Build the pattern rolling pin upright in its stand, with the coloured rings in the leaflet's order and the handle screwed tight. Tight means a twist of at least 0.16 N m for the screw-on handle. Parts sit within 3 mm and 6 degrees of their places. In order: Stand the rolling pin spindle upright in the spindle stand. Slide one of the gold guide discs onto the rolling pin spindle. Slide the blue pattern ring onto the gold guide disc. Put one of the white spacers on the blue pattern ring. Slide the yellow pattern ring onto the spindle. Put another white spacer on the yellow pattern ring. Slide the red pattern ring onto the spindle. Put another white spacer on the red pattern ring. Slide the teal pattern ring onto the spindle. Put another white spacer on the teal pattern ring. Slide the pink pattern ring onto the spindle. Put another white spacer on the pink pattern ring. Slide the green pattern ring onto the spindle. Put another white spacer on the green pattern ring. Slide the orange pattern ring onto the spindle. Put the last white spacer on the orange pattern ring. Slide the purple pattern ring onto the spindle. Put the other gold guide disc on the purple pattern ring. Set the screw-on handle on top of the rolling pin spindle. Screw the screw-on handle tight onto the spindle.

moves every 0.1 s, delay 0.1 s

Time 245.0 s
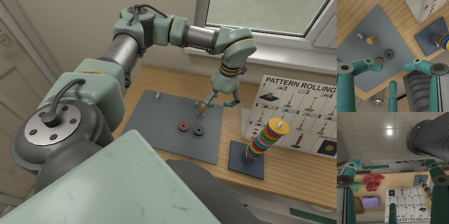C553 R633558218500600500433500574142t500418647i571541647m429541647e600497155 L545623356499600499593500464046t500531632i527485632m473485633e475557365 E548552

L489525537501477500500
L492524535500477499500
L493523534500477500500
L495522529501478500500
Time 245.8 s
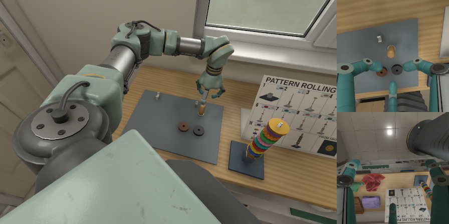C553 R633558218500600500433500574142t500418647i571541647m429541647e600497155 L541640376500600500600501509046t500531632i527485632m473485633e473566364 E548552

L498520507
L499512503500500500500
hold
hold
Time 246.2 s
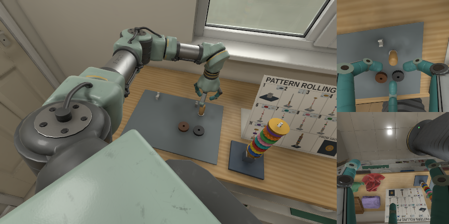C553 R633558218500600500433500574142t500418647i571541647m429541647e600497155 L541645378500600500599500510046t500531632i527485632m473485633e473569363 E548552

L499499499
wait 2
L499505499
L499512499
L499524499500500499500
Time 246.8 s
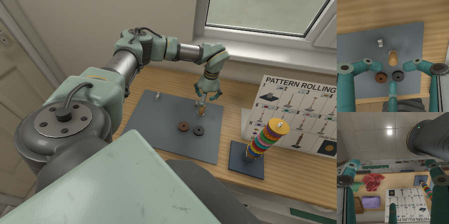C553 R633558218500600500433500574142t500418647i571541647m429541647e600497155 L541646378500600500599500510046t500531632i527485632m473485633e474570363 E548552

L499532499t500498500i497501500m502501500
L498537499t500499500i498501499m503501499
L499536499t500498499i495503498m506503498
L499530499t500498500i499501500m501501500
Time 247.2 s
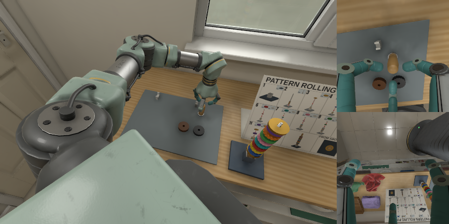C553 R633558218500600500433500574142t500418647i571541647m429541647e600497155 L541657377500600500599500510042t500530632i525486632m475486632e475577362 E548552

L499523499t500496499i497502499m503502499
L499514499t500499500i501499501m498499501
L499506499
Lt500501501
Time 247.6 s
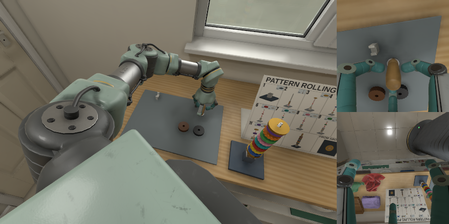C553 R633558218500600500433500574142t500418647i571541647m429541647e600497155 L541664377500600500599500510038t500527632i523487632m477487632e476580360 E548552

Lt500496501i497502501m503502501
Lm504502500
Lt500495500i496502500m504502500
Lt500496500i495502500m505503500
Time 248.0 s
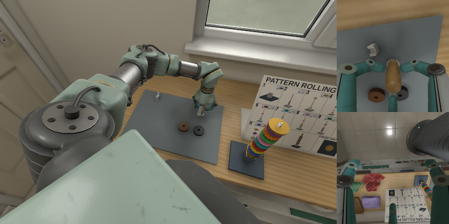C553 R633558218500600500433500574142t500418647i571541647m429541647e600497155 L541665377500600500599500510033t500524633i522488633m479488633e476580360 E548552

Li495502500
Lt500497500i496503500m504503500
Lt500497500i498502500m505503500
Lt500500499i498502498m503501498
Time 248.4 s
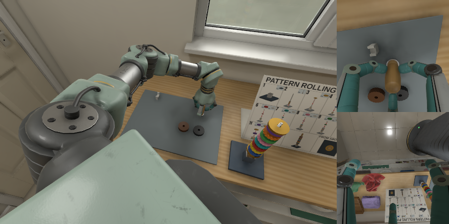C553 R633558218500600500433500574142t500418647i571541647m429541647e600497155 L541665377500600500599500510025t500520633i518490633m482490634e476580360 E548552

Lt500498497i495503496m505503496
Lt500496496i492504494m507504494
Li492503496
Lt500496498m506503496
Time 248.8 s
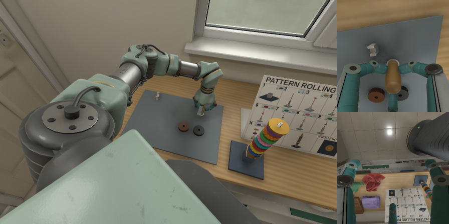C553 R633558218500600500433500574142t500418647i571541647m429541647e600497155 L541665377500600500599500510023t500520632i517490632m483491632e476580360 E548552

Li493503497m506503497
hold
hold
hold
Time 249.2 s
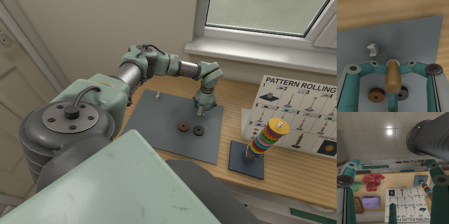C553 R633558218500600500433500574142t500418647i571541647m429541647e600497155 L541665377500600500599500510023t500520632i517490632m483491632e476580360 E548552

hold
L500498499
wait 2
L499492500
L499484499
L501473498
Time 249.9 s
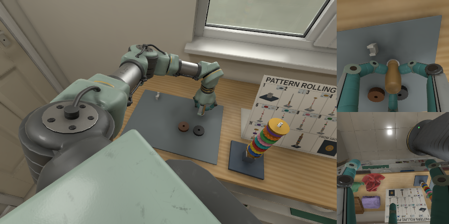C553 R633558218500600500433500574142t500418647i571541647m429541647e600497155 L541663377501600500599499510023t500520632i517490632m483491632e476579361 E548552

L503466494500498500500
L506462491500492500500
L508462486500486500500
L512462481500480500500
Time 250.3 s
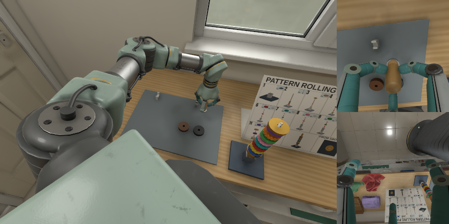C553 R633558218500600500433500574142t500418647i571541647m429541647e600497155 L543652375501600500599499517023t500520632i517490632m483491632e475574362 E548552

L515461477500477500500
L517461475500476501500
L518460474500476501500
L517461474500475501500
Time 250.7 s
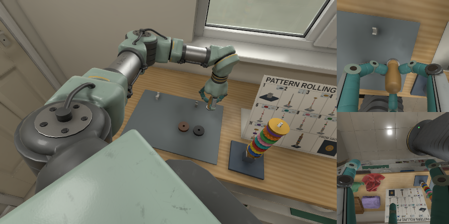C553 R633558218500600500433500574142t500418647i571541647m429541647e600497155 L548639367500600501591500542023t500520632i517490632m483491632e478569363 E548552

L518460474500475500500
L518461474499475500500
L517461474499476500500
L517461475500476500500
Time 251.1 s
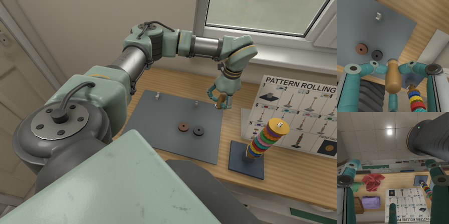C553 R633558218500600500433500574142t500418647i571541647m429541647e600497155 L554627359500600500575500566023t500520632i517490632m483491632e484564363 E548552

L517460475500476500500
L518460475500475500500
L517460474499475500500e525487494
L517461474500475500500e526487493
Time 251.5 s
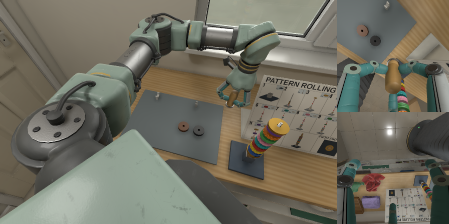C553 R633558218500600500433500574142t500418647i571541647m429541647e600497155 L560616352500600500556500583023t500520632i517490632m483491632e489560362 E548552

L517461474500475500500e526487492
L517461475500476500500
L517462474499476500500
L517464475500476500500i494504496
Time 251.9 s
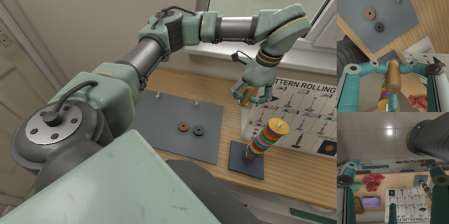C553 R633559218500600500433500574142t500418647i571541647m429541647e600497155 L567602343500600500528500596023t500520632i517490632m483491632e499554359 E548552

L516467475500475500500
L516470476500475500500
L516474476499476500500
L515478478499477500500
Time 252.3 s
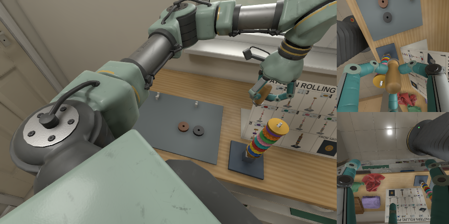C553 R633559218500600500433500574142t500418647i571541647m429541647e600497155 L573592335500600500500500600023t500520632i517491632m483491632e507550356 E548552

L514482479500479500500e522488487
L514486478500483500500e520488487
L516489476500489500500e523490485
L520495469e528497481
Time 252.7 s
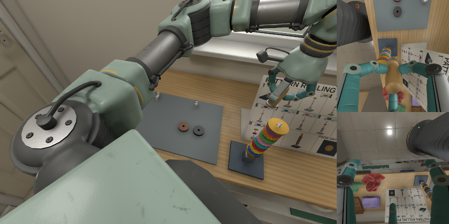C553 R633559218500600500433500574142t500418647i571541647m429541647e600497155 L578587327500600500479500598023t500520632i517491632m483491632e514546351 E548552

L524499465e532502477
L521505468
L516508476
L508505487
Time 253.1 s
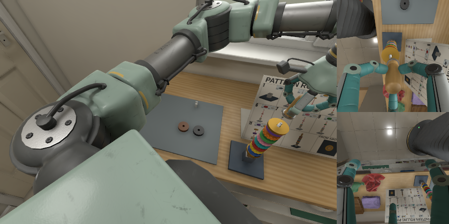C553 R633559218500600500433500574142t500418647i571541647m429541647e600497155 L585588317499600500477500597023t500520632i517491632m483491632e523546345 E548552

hold
hold
hold
hold
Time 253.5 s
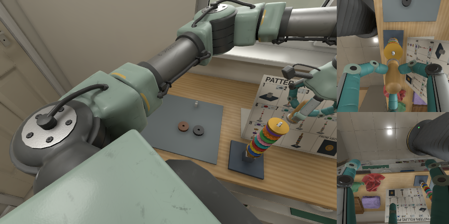C553 R633558218500600500433500574142t500418647i571541647m429541647e600496155 L587589316499600500477500597023t500520632i517491632m483491632e524547344 E548552

hold
L497500500
L495501501
L493502502
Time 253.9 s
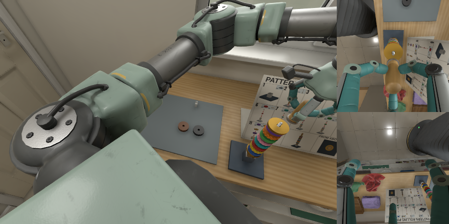C553 R633558218500600500433500574142t500418647i571541647m429541647e600497155 L586589316499600500477500597023t500520632i517491632m483491632e524547344 E548552

L492502502
L492503502
L493503501
L494504502
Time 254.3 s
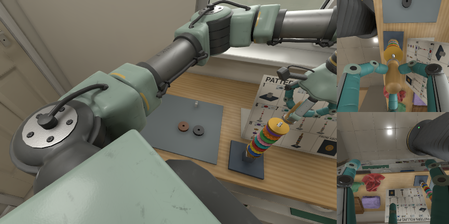C553 R633558218500600500433500574142t500418647i571541647m429541647e600497155 L584590316500600500477500597023t500520632i517491632m483491632e523548346 E548552

L494504501
L494505501
L494505501
L496505501
